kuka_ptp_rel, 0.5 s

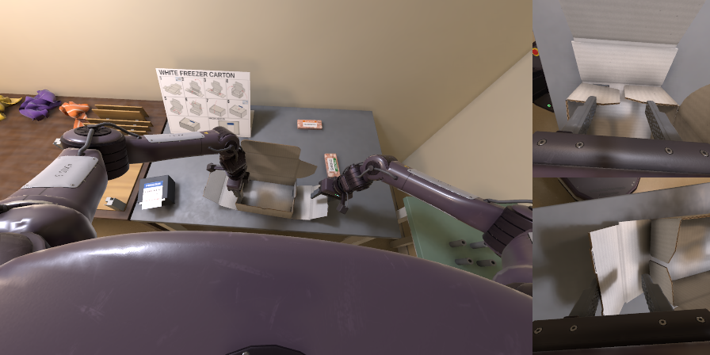R joints 42 48 -77 85 -50 -11 117, 424 -183 90, 3 33 -95, 7 94 33, 55. L joints 60 29 -100 77 -59 -20 39, 445 142 86, 1 0 -100, 100 -9 1, 68. Torso joints 946. Base. Camera 115 4 837, 45 4 -89, 9 -100 0

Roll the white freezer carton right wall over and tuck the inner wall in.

R: PTP_REL {A1 2.27, A2 -12.09, A3 -2.29, A4 -3.68, A5 -1.20, A6 -6.31, A7 6.18}
R: GRIP(54.9)
L: PTP_REL {A1 0.15, A2 0.18, A3 0.09, A4 0.33, A5 -0.23, A6 -0.02, A7 0.15}
L: GRIP(68.0)
SET_torso({t1 -1.9})
